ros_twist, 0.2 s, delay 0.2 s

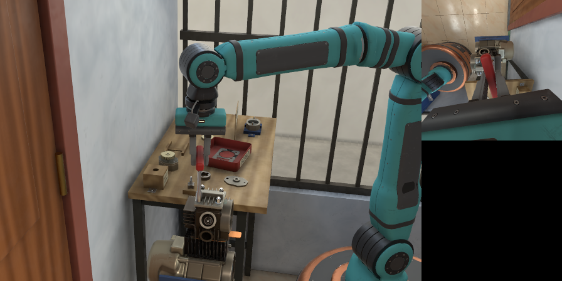R 610 173 213, 0 0 -100, 100 3 0, 18. Base. Camera 590 1138 712, 0 -91 -42, -100 -1 3

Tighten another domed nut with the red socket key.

twist: {linear: {x: -0.002, y: -0.003, z: 0.000}, angular: {x: 0.00, y: 0.00, z: -1.75}}
gripper: {position: 0.000}
cmd_vel: {linear: {x: 0.000, y: 0.000}, angular: {z: 0.00}}
